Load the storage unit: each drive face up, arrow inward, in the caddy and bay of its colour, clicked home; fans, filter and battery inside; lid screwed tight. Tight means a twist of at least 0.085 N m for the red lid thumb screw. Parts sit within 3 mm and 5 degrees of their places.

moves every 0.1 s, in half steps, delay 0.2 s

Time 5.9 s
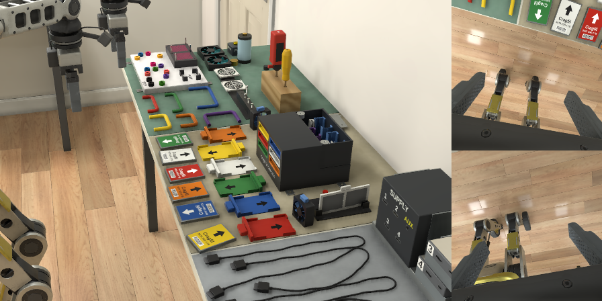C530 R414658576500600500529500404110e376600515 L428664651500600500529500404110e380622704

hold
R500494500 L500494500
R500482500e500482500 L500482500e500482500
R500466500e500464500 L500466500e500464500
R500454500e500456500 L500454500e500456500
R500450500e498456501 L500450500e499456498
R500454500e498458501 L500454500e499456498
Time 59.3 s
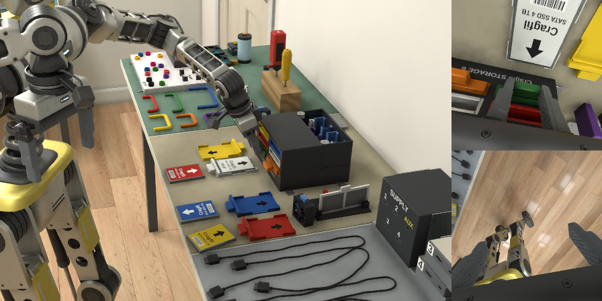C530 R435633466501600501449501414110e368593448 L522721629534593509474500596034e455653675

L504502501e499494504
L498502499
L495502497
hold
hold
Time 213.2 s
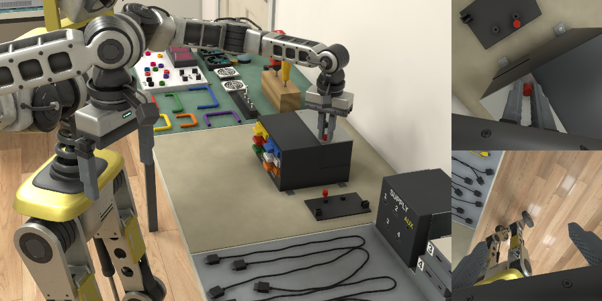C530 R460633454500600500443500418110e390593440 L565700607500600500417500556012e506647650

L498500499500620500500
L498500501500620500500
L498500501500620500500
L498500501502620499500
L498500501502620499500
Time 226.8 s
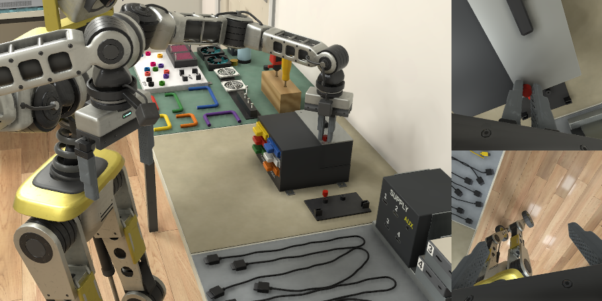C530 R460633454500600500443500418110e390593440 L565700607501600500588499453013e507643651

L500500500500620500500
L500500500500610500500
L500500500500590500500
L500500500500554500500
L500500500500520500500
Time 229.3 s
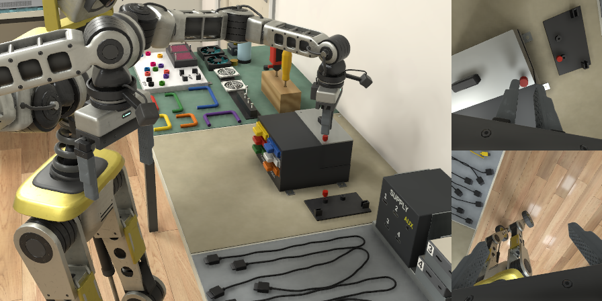C530 R460633454500600500443501418110e390593440 L565693605501600500474500404021e507639651

L498512471500414500500
L498518471500414500503
L500524471498416501500
L501528473498416501500
L499534475500414500500
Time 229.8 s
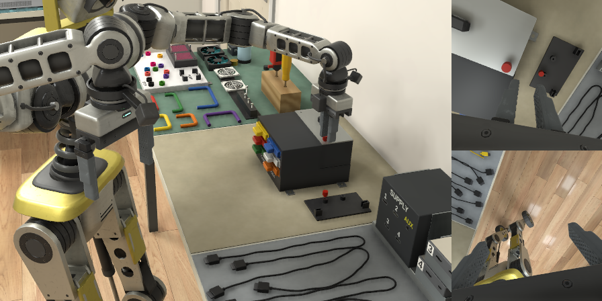C530 R460633454500600500443500418110e390593441 L564695597501600500550500413024e510640646

L499540475500414500500
L499546475500416500500
L499548475500416500500
L500558477500416500500
L500564477500422500500
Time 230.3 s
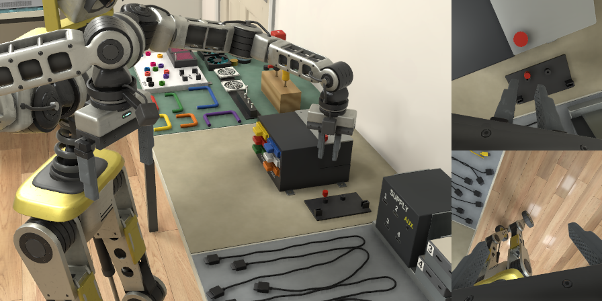C530 R460633454500600500443500418110e390593441 L564705590500600500597500475024e512646640

L500562485500444500500
L500552492499470498500
L499530498499488498500
L500510500
hold
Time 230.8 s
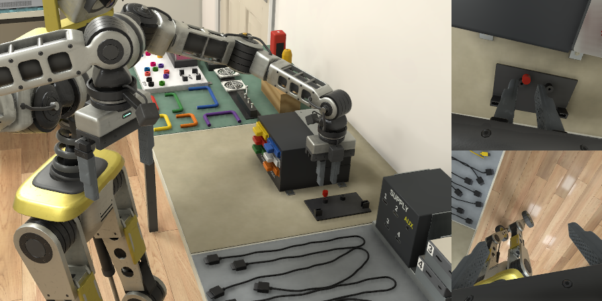C530 R460633454500600500443500418110e390593441 L564721586500600500596500526024e512653634

hold
L498512501
L498524499
L499530498
L502526499
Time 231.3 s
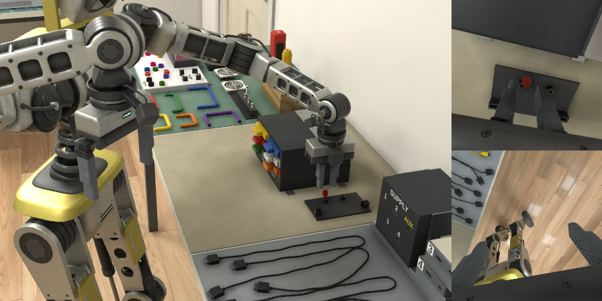C530 R460633454500600500443501418110e390593441 L564723586500600500596500527024e512654634

L501520502
L498512501
hold
hold
L502500499501500502476
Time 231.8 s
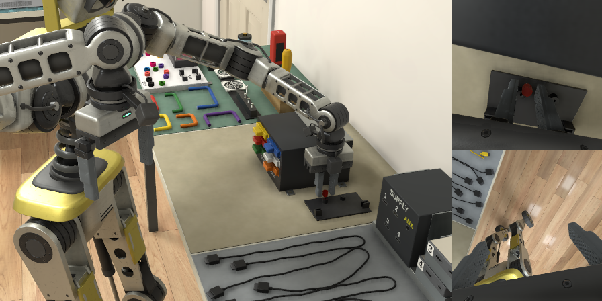C530 R460633454500600500443501418110e390593440 L564728586500600500596500527024e511657632

hold
L500500500500500500500
hold
L500500500
hold
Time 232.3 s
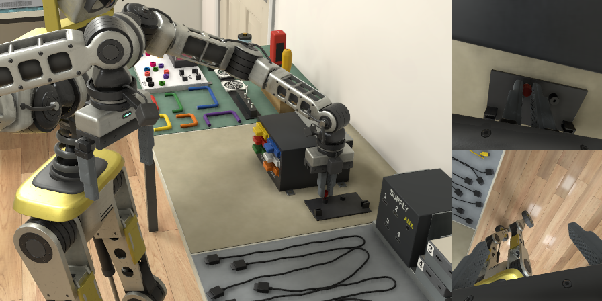C530 R460633454500600500443501418110e390593441 L564728586500600500596500527012e511657632

hold
L500478500
L501452502500498500500
L499426511500482500500
L496408522500462500500
L493402535500436500500
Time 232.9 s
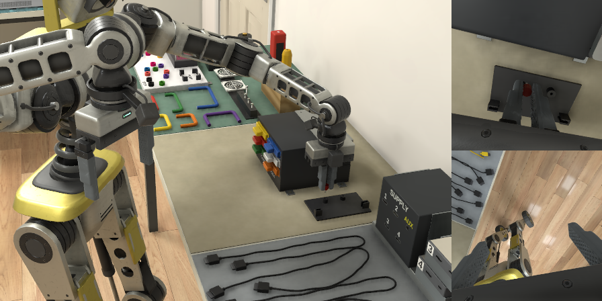C530 R460633454500600500443501418110e390593441 L564721586500600500596500529012e512655633

L493404548501416502500
L490406553501406502500
L490406553500404500500
L491406550500406500500
L492406552501406502500
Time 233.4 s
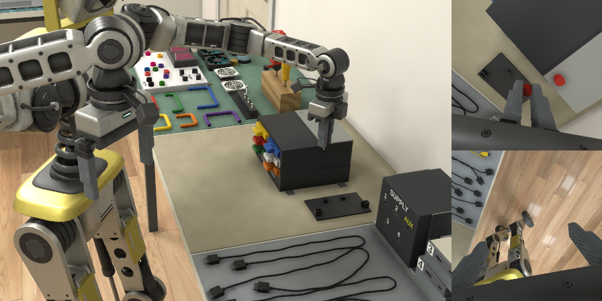C530 R460633454500600500443501418110e390593440 L562695598500600500555500584012e509646645

L492406552501404502500
L490410553500402500500
L491428557500400500500e480464533
L489452559500396500500e478466533
L489488563500392500500
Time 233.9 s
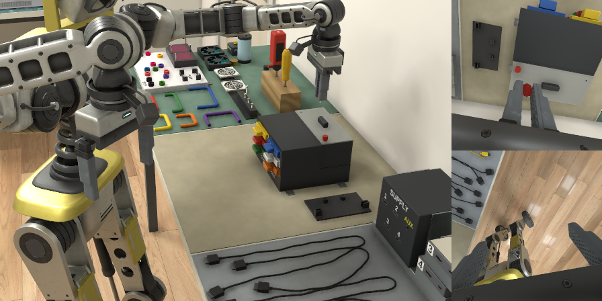C530 R460633454500600500443501418110e390593440 L560670612501600500468501595012e506637654

L489520565500392500500
L489546565499392502500
L489560565498392501500
L489564565500392500500
L489564565500392500500
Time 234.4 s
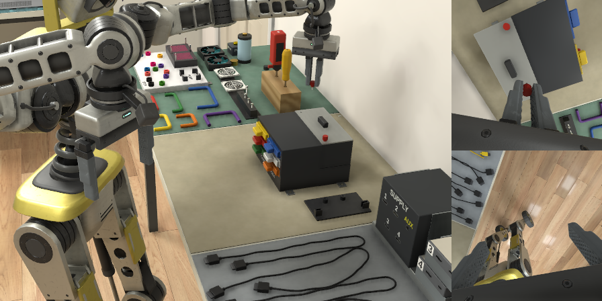C530 R460633454500600500443501418110e390593440 L556673629500600499403500523012e497633664

L489564563500394500500
L489564559500402500500
L493558541500432500500
L497550519500466500500
L500530506
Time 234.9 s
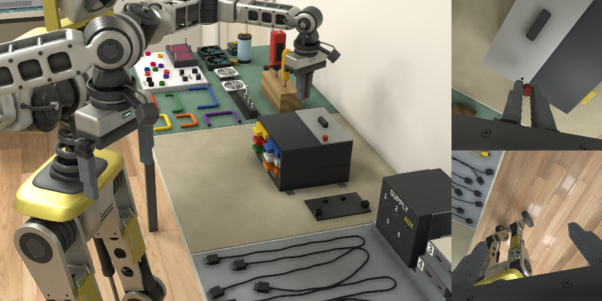C530 R460633454500600500443501418110e390593440 L553690646501600499424500434012e486634672

L500510500500498500500
hold
hold
L501506502
L501514502
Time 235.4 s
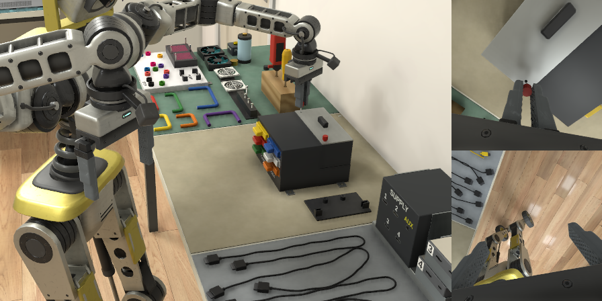C530 R460633454500600500443501418110e390593440 L553696648501600499431500428012e485635672

L500516500501500502500
L500514500
L500510500
hold
hold
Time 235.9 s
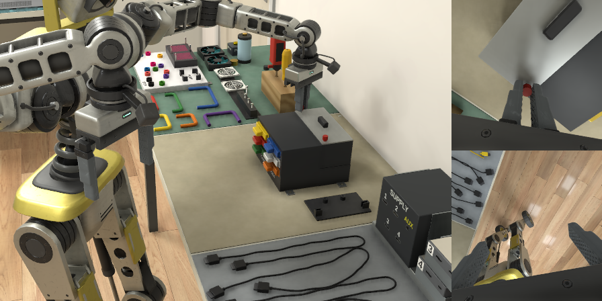C530 R460633454500600500443501418110e390593440 L553699648500600500431500428012e486636672

L500500500500542500500
L500500500500586500500
L500500500500608500500
L500500500499614498500
L500500500499618498500
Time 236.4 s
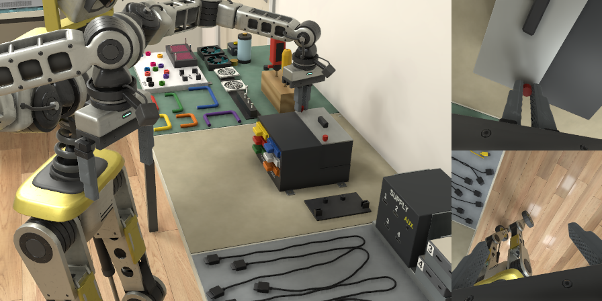C530 R460633454500600500443500418110e390593440 L553699648500600500408500462012e486636672

L500500500500620500500
L500500500500620500500
L500500500499620498500
L500500500499620498500
L500500500499620498500
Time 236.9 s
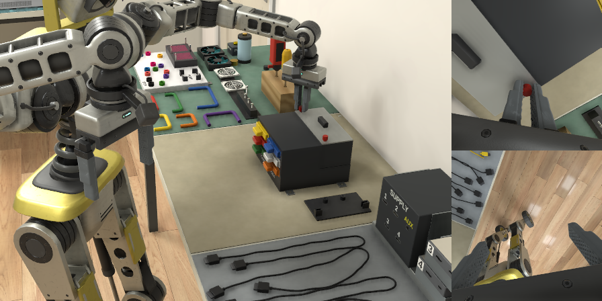C530 R460633454500600500443501418110e390593440 L553699648500600500433500574012e486636672

L500500500499620498500
L500500500499620498500
L500500500500620500500
L500500500500620500500
L500500500499620498500
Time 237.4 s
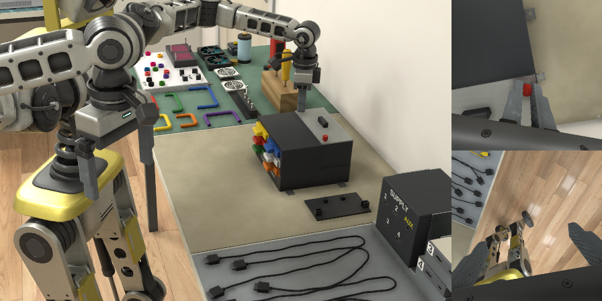C530 R460633454500600500443501418110e390593440 L553699648500600499527500596012e486636672

L500500500500620500500
L500500500500620500500e502494499
L500500500500620500500
L500500500500620500500
L500500500500620500500
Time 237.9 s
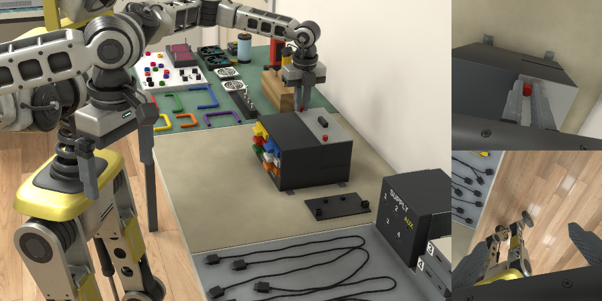C530 R460633454500600500443500418110e390593440 L553699648500600499598500518012e486636672

L500500500500620500500
L500500500499620498500
L500500500499620498500
L500500500500618500500
L500500500500612500500
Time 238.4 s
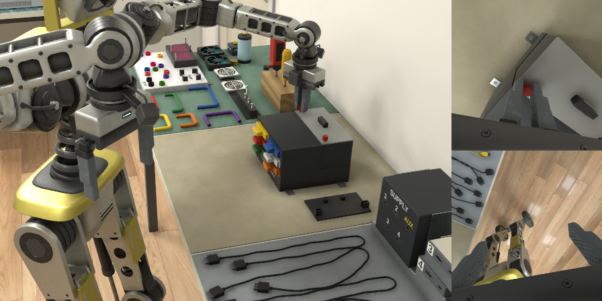C530 R460633454500600500443501418110e390593440 L553699648500600500558500419012e486635672

L500500500500598500510
L500500500500560500509
L500500500500522500500
hold
L500500500500492500500
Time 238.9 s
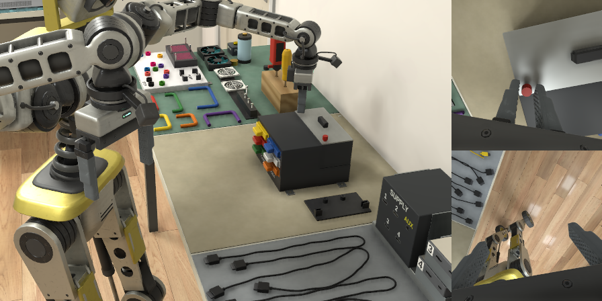C530 R460633454500600500443501418110e390593440 L553699648500600500482500402021e486636672

L500500500500450500500
L500500500500406500500
L500500500500386500500
L500500500500382500500
L500500500500380500500
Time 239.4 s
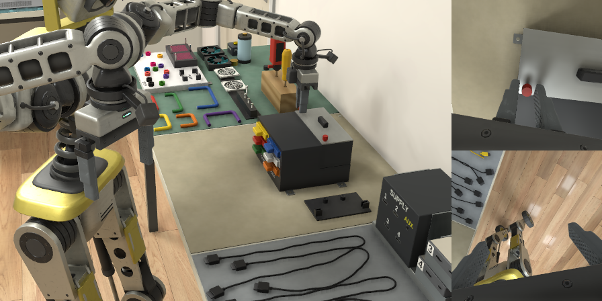C530 R460633454500600500443501418110e390593440 L553699648500600500528500404021e486636672

L500500500500380500500e501492502
L500500500500380500500
L500498500500380500500
L500500500500380500500
L500500500500380500500
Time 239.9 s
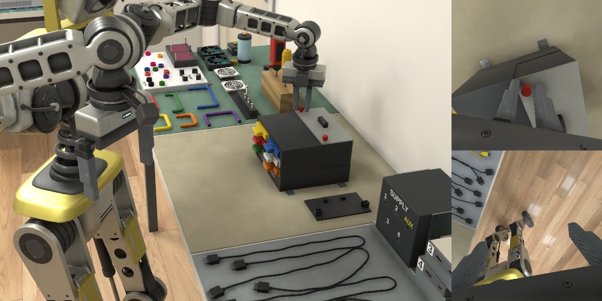C530 R460633454500600500443501418110e390593441 L553699648500600500599500484021e486635672

L500500500500380500500
L500500500500380500500
L500500500500380500500
L500500500500380500500
L500500500500380500500
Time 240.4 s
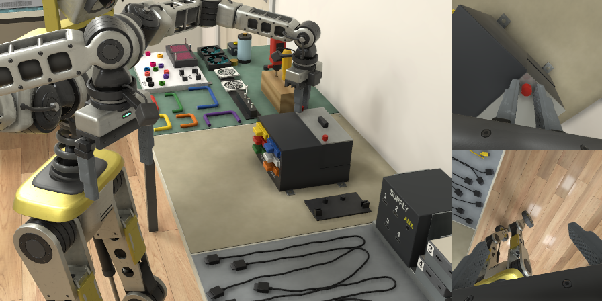C530 R460633454500600500443500418110e390593441 L553699648500600500557500582021e486635672

L500500500500380500500
L500500500500380500500
L500500500500382500500
L500500500500382500500
L500500500500380500500
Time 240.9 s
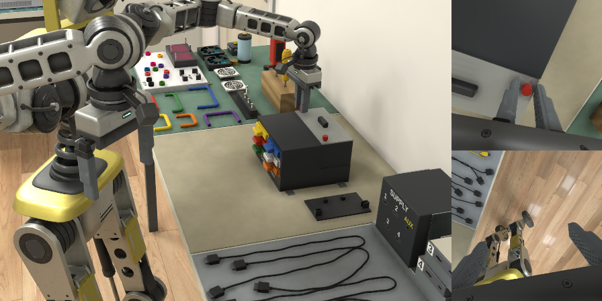C530 R460633454500600500443501418110e390593441 L553699648500600500451500587021e486636672

L500500500500380500500
L500500500500380500500
L500500500500380500500
L500500500500380500500e502494499
L500500500500380500500
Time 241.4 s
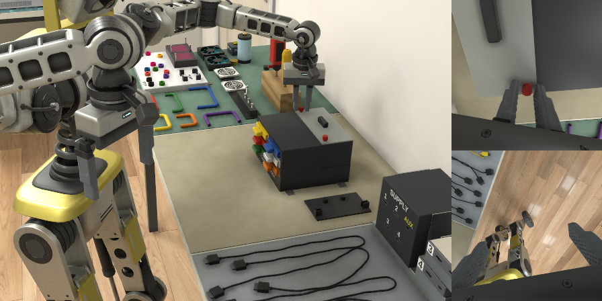C530 R460633454500600500443501418110e390593441 L553699648500600500400500494021e486636672

L500500500500390500485
L500502500498432501500
L500500500498476501500
L500500500500496500500
hold
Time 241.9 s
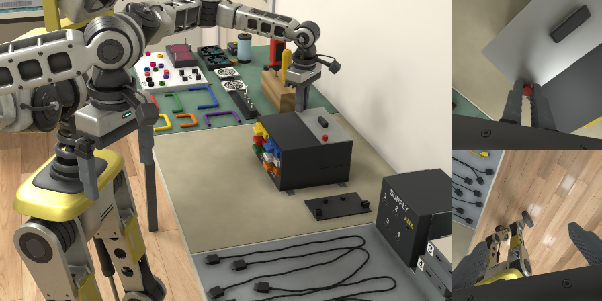C530 R460633454500600500443501418110e390593440 L553699648500600500440500420012e486636672

hold
L500500500500548500500
L500500500500598500500
L500500500500618500500
L500500500500620500500
L500500500500620500500
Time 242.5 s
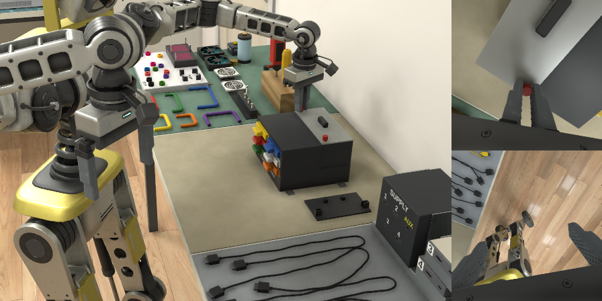C530 R460633454500600500443501418110e390593440 L553699648500600500416500446012e486636672

L500500500500620500500
L500500500500620500500
L500500500500620500500
L500500500500620500500
L500500500499620498500
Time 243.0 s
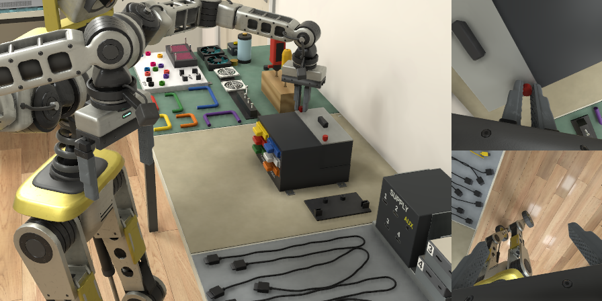C530 R460633454500600500443501418110e390593440 L553699648500600500415500552012e486636672

L500500500499620498500
L500500500500620500500
L500500500500620500500
L500500500500620500500
L500500500500620500500e502494499
